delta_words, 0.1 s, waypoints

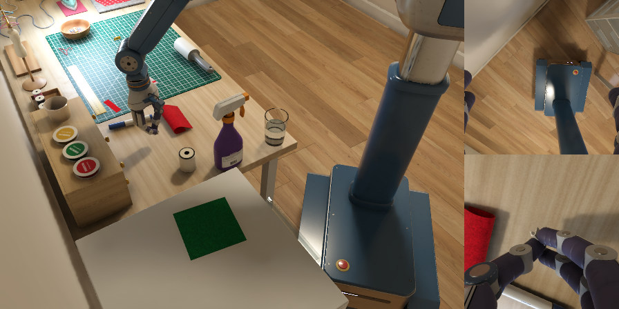R -230 801 873, 9 100 -3, -62 3 -79, 0, tips 0 -6 146, 12 4 147, -12 3 147. L 628 373 348, 0 100 0, -97 0 23, 126, tips 0 75 145, 12 -74 147, -12 -74 147. Camera 859, 0 72 69, 100 0 0

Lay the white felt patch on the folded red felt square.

R right 5 away 20 tipaway 0t500515492i500490495m500488494 L near 1 tipaway 0
